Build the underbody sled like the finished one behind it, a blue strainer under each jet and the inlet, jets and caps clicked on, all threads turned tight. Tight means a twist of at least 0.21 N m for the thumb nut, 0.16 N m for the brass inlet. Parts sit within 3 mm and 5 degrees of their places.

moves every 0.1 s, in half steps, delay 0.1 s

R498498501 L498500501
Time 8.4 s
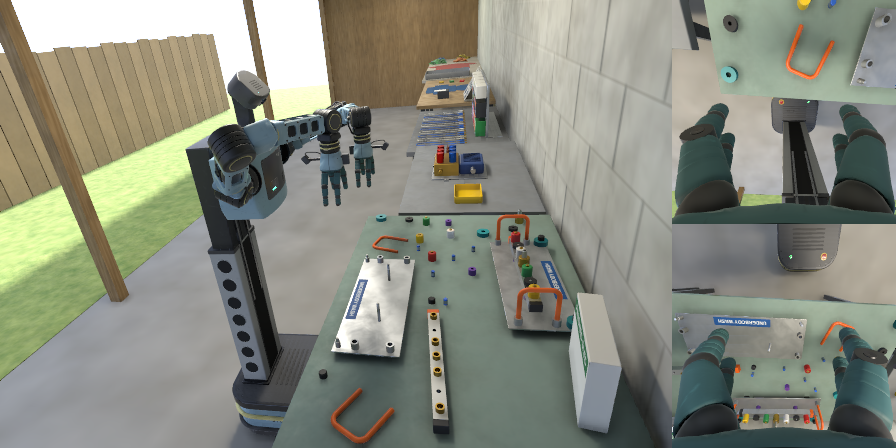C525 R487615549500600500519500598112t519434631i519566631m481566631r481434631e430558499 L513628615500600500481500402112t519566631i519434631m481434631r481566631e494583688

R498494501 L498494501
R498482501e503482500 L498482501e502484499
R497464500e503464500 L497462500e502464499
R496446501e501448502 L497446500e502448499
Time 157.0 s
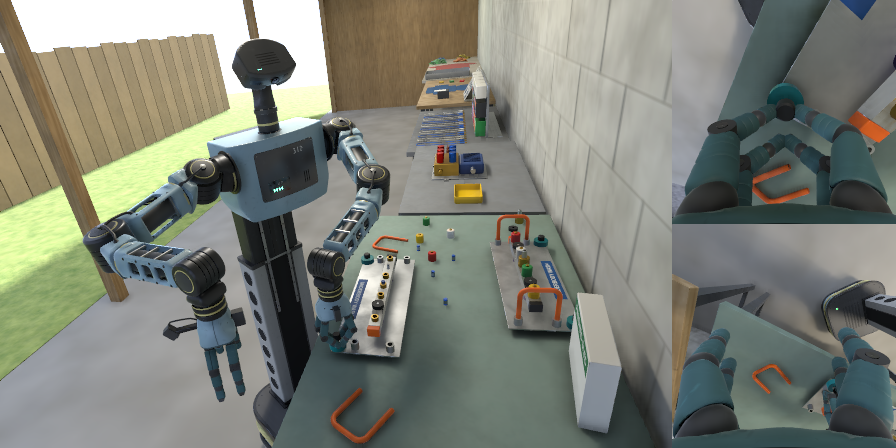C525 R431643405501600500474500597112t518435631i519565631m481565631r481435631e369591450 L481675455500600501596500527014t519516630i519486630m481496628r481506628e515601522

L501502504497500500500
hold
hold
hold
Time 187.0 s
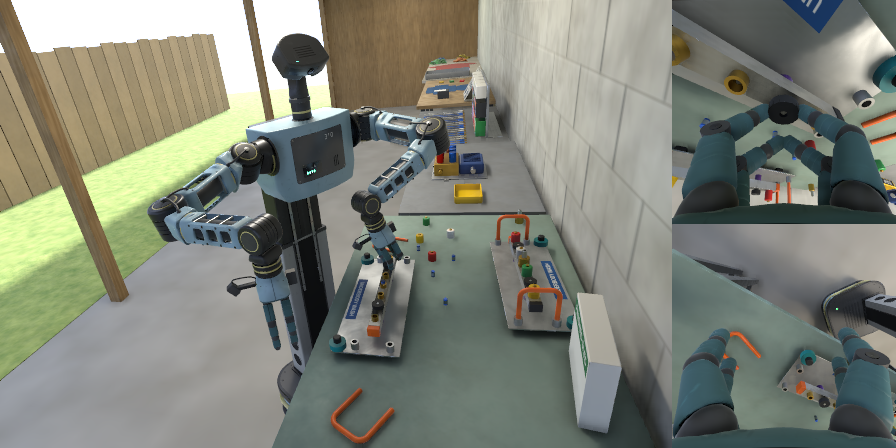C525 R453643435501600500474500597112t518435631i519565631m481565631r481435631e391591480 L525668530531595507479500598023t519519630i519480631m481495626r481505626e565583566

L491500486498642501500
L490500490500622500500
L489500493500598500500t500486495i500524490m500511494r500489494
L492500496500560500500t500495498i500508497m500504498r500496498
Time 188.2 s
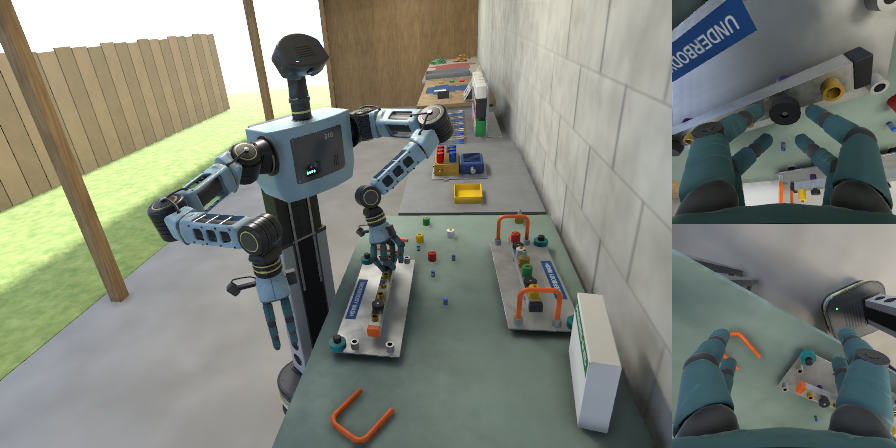C525 R453643435501600500474500597112t518435631i519565631m481565631r481435631e391591480 L524668527525595482558500582042t519530630i519472631m481478630r481522630e568577569

L502500519500360500500t500499501m500497501r500503501
L498500520500358500500
L495500519499358498500
L493498516499358498500m500499500
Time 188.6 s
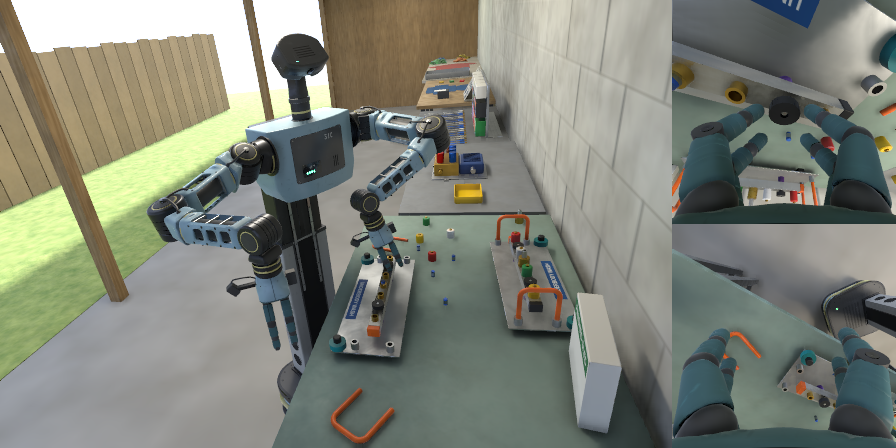C525 R453643435501600500474500597112t518435631i519565631m481565631r481435631e391591480 L525668530530595506479500598040t519528631i519472631m481473631r481527631e565584567

L490498513499358498500
L488500510500358500500
L485500510500358500500
L485500507500358500500
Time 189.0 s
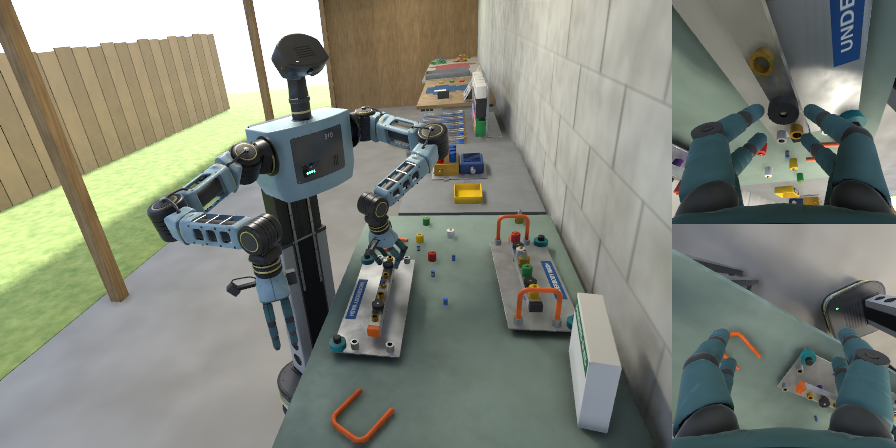C525 R453643435501600500474500597112t518435631i519565631m481565631r481435631e391591480 L523668533515595527412500548040t519528631i519472631m481472631r481527631e566589568

L485500504500358500500
L486500499498358501500e530514546
L486500496498356501500
L488500494500356500500
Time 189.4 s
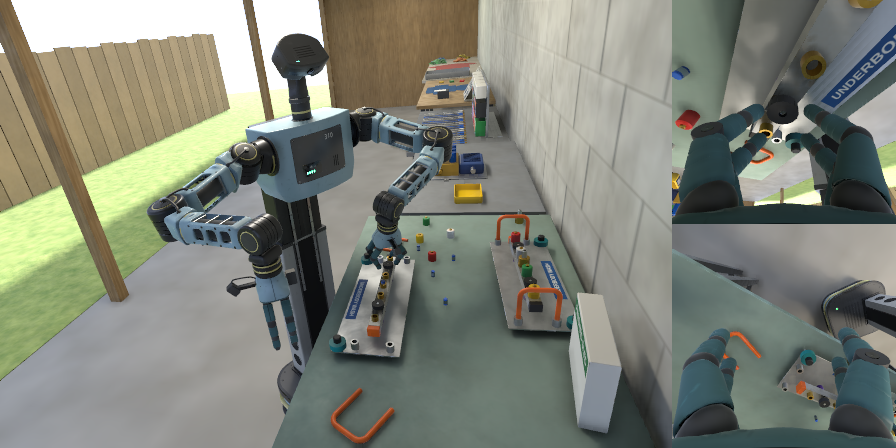C525 R453643435501600500474500597112t518435631i519565631m481565631r481435631e391591480 L519668533490595529406500466040t519528631i519472631m481472631r481527631e571593575

L490498490500358500500
L493498488500358500500
L496498488500358500500
L500500487498356501500
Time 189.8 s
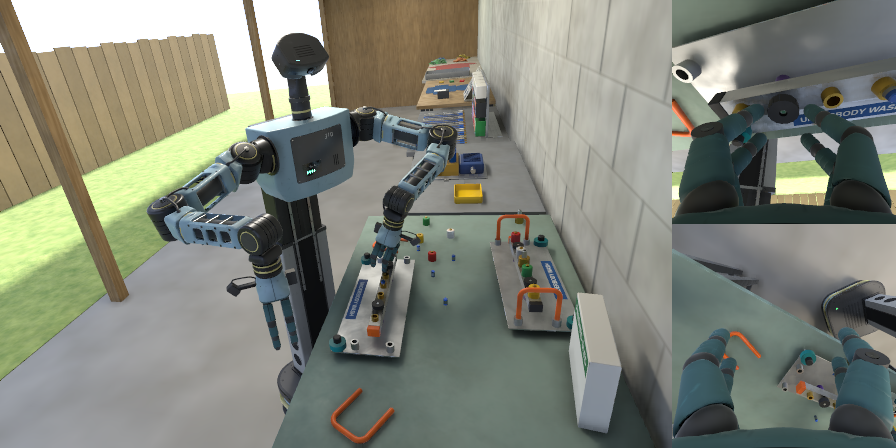C525 R453643435501600500474500597112t518435631i519565631m481565631r481435631e391591480 L517668531472595511464500407040t519528631i519472631m481472631r481527631e576595585

L503500487498358501500
L506500488500358503500
L508498491500358503500e502518524
L509498492500356503500e497522513
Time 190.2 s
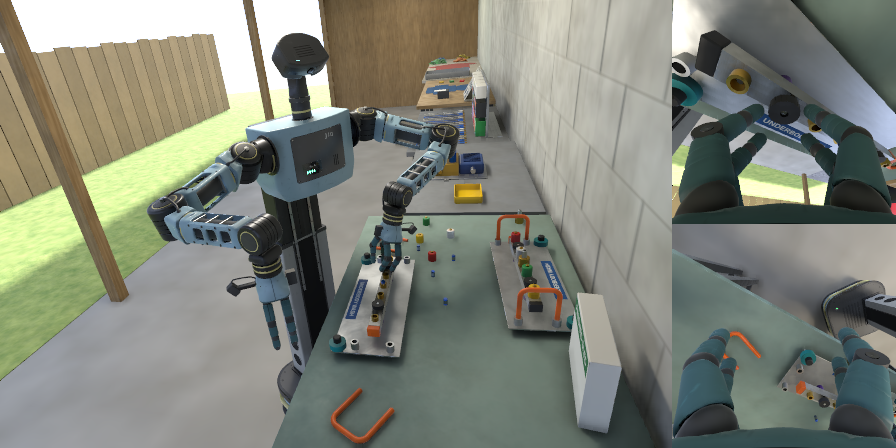C525 R453643435501600500474500597112t518435631i519565631m481565631r481435631e391591480 L517668527474595485547499412040t519528631i519472631m481472631r481527631e579597593

L512498496500360500500
L512498496498378501500
L512498498498402501500t500493499i500505500m500506500r500494500
L507500499498438501500t500487499i500512500m500512500r500488500
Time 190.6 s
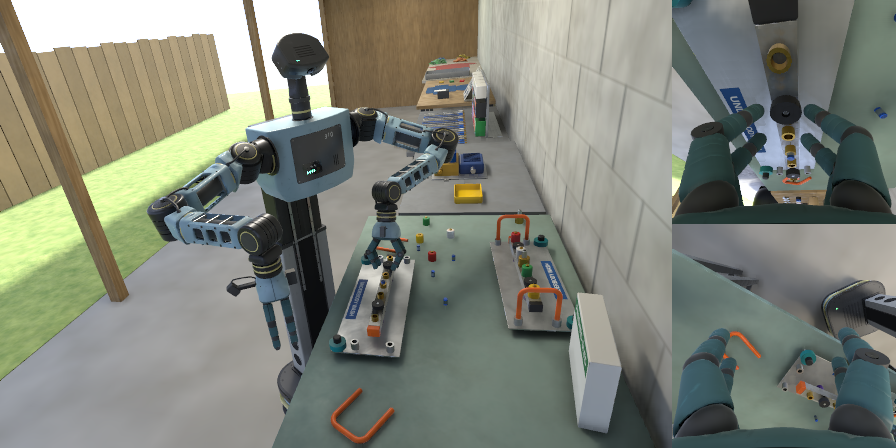C525 R453643435501600500474500597112t518435631i519565631m481565631r481435631e391591480 L520668526492595470596500474040t519528631i519472631m481472631r481528631e578601595

Lt500488500m500512500r500488500
L500500503500490500500t500500499i500502500m500502500r500499500
Lt500495497i500507497m500505497r500495497
Lt500487494i500519492m500515492r500485492
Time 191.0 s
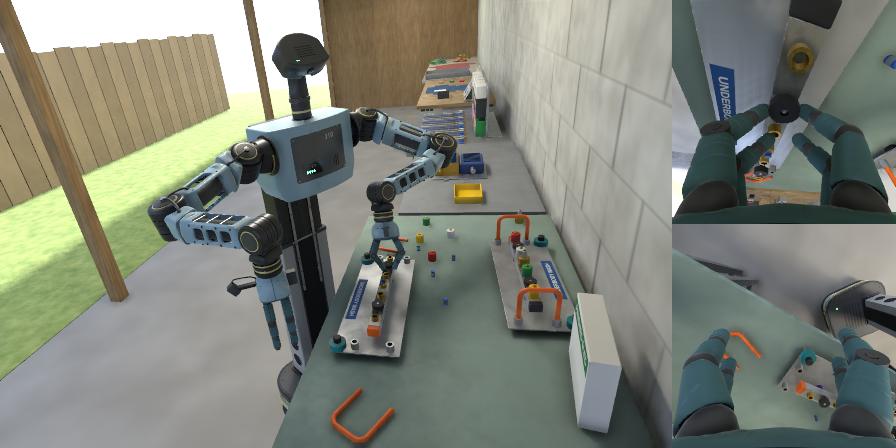C525 R453643435501600500474500597112t518435631i519565631m481565631r481435631e391591480 L521667525500595469600500501027t518522632i519478632m481482631r481517631e577604594

Lt500480492i500527487m500525487r500475487
Lm500519490r500480490
L498498504500504500500t500479492i500527488m500513494r500487494
L497500505500526500500
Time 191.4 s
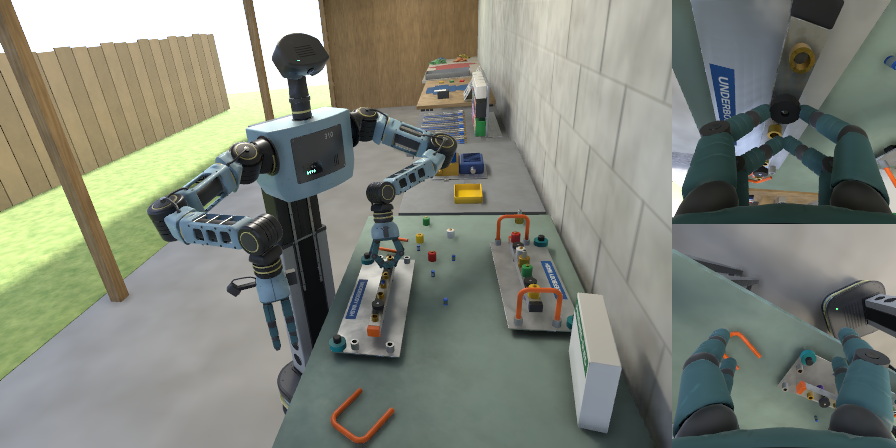C525 R453643435501600500474500597112t518435631i519565631m481565631r481435631e391591480 L521668525500595469600500501024t518521630i519481630m481494625r481505625e576605594

L492500506500554500500e509478505
L488500507500592500500i500527487e515464506
L485500510500620500500e514458501
L486500514500636500500e511460494
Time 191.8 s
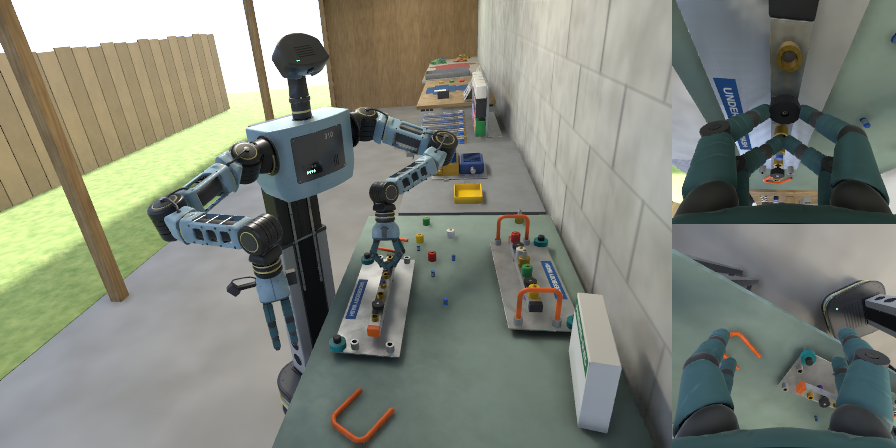C525 R453643435501600500474500597112t518435631i519565631m481565631r481435631e391591480 L520668525492595470597500475023t518520630i519481630m481494626r481505626e578602595

L487500516500642500500
L491500518500644500500
L492500519500644500500
L497500518498644501500
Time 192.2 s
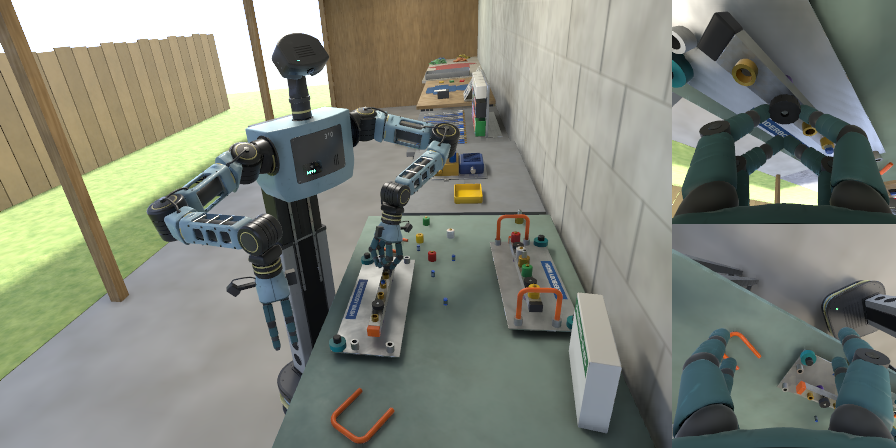C525 R453643435501600500474500597112t518435631i519565631m481565631r481435631e391591480 L517668527474595486547500412023t518520630i519481630m481494626r481505626e579596592

L500500518500644503500
L504500517501644502500
L507500518500644500500
L510500515500644500500
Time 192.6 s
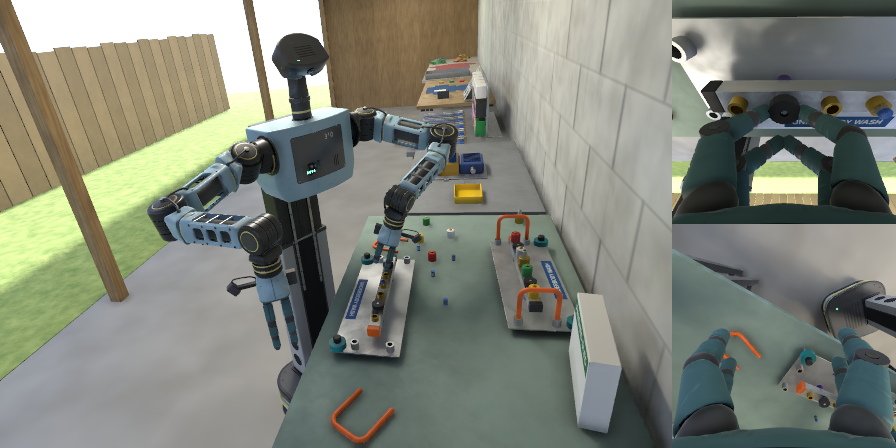C525 R453643435501600500474500597112t518435631i519565631m481565631r481435631e391591480 L517668531472595511464500407023t518520630i519480630m481494626r481505626e576594584

L511500514498644501500
L513500510500644500500
L515500506500644500500e467480450
L515500503500644500500e470472454
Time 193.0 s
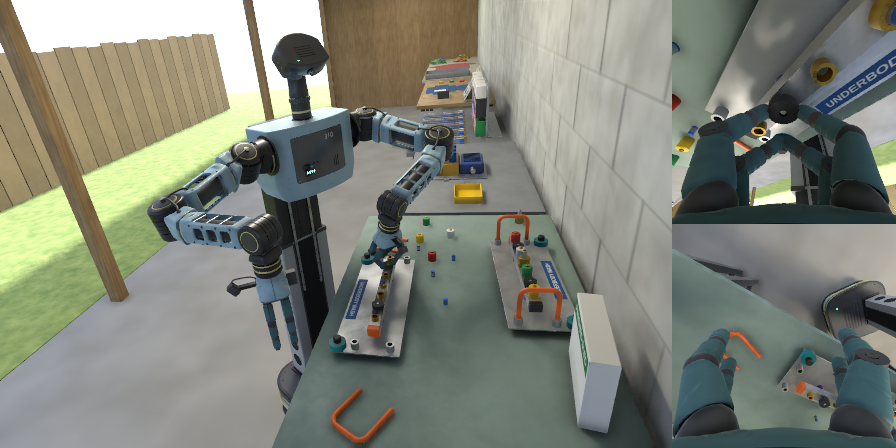C525 R453643435501600500474500597112t518435631i519565631m481565631r481435631e391591480 L519668533490595529406500466023t519519630i519479630m481494626r481505626e571593575

L516500500500644500500e475472463
L515500496500644500500
L514500491500644500500t500482493i500530486r500487493
L510500490498644501500
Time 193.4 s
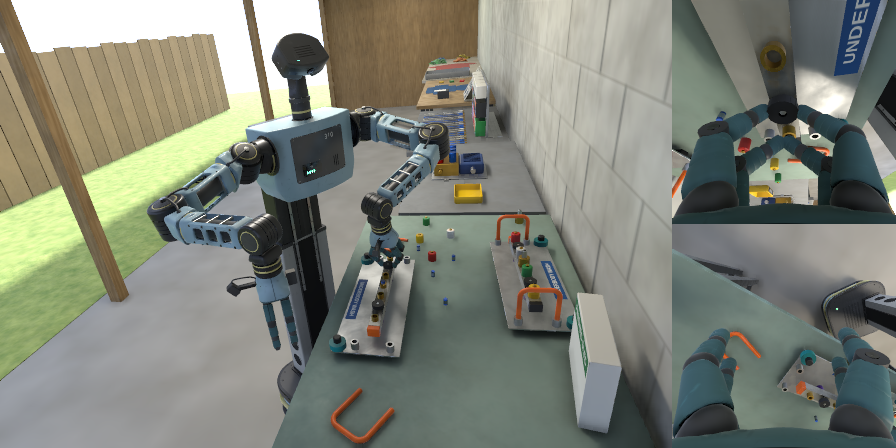C525 R453643435501600500474500597112t518435631i519565631m481565631r481435631e391591480 L523668533515595527413500549023t518518630i519479630m481494626r481505626e566588568

L507500486498644501500
L503500485498644501500
L500500484500644500500
L496500485500644500500
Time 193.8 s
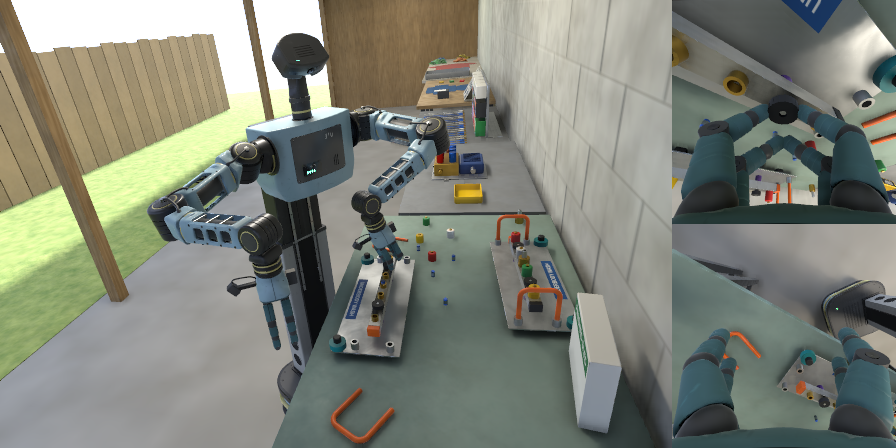C525 R453643435501600500474500597112t518435631i519565631m481565631r481435631e391591480 L525668530530595506480500598023t518519630i519479630m481494626r481505626e565583566

L491500486500640500500
L490500490498622501500
L489500493498598501500t500486495i500523491m500510495r500490495
L490500498498562501500t500495499i500508498m500503499r500497499
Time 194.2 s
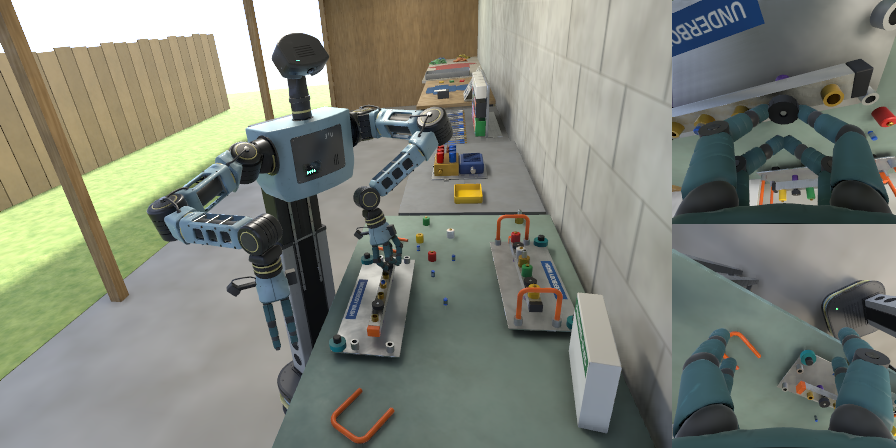C525 R453643435501600500474500597112t518435631i519565631m481565631r481435631e391591480 L525668527526595482558499582023t518519630i519479630m481494626r481505626e567577569

Lt500501500i500499500m500499500r500501500
Lt500503500i500497500m500497500r500503500
L498500504498498501500t500504500i500495500m500495500r500505500
L501498504498474501500t500507500i500492500m500486503r500515503
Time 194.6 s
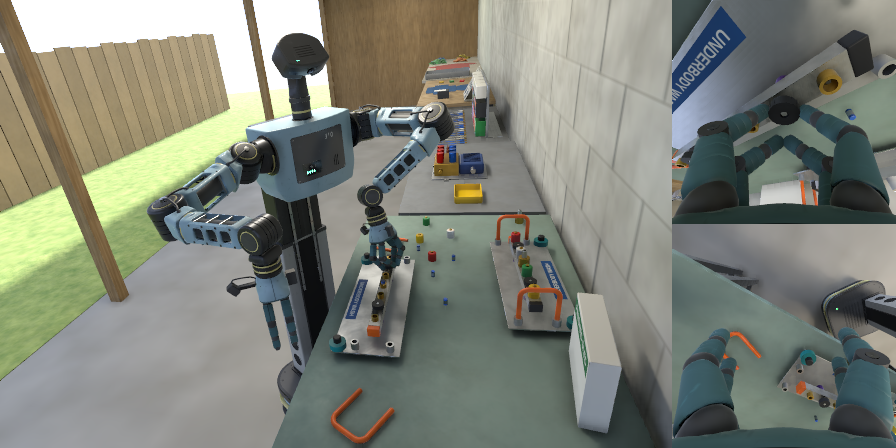C525 R453643435501600500474500597112t518435631i519565631m481565631r481435631e391591480 L523668526520595476578500563028t518522631i519478630m481492626r481507626e569574570

L504496507500444500500t500508500i500496500m500484504r500516504
L506498511500408500500t500503500m500486503r500514503
L507498515500382500500m500491502r500509502
L504500517500364500500
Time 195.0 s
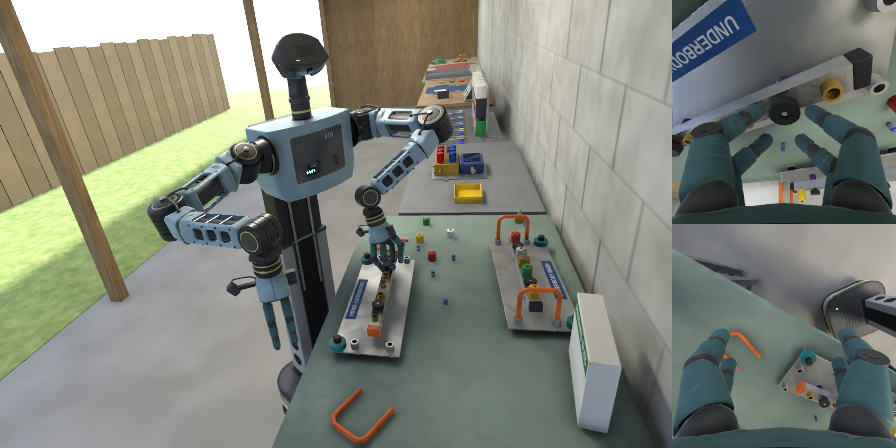C525 R453643435501600500474500597112t518435631i519565631m481565631r481435631e391591480 L524668527526595482558500582041t518530631i519472630m481478630r481522630e567577569

L502498519500360500500i500500501m500497501r500503501
L498500520500358500500
L497500518499358498500
L493500516499358498500r500501500
